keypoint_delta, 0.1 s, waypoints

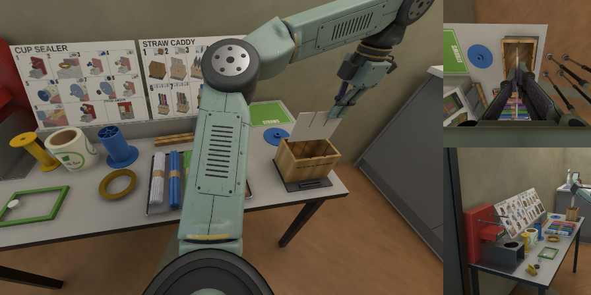R 329 293 430, -5 100 -1, 16 0 -99, 2. Base. Camera 551, 0 72 70, 100 0 0

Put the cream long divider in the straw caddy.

R512514497501500498499500506 B500500500
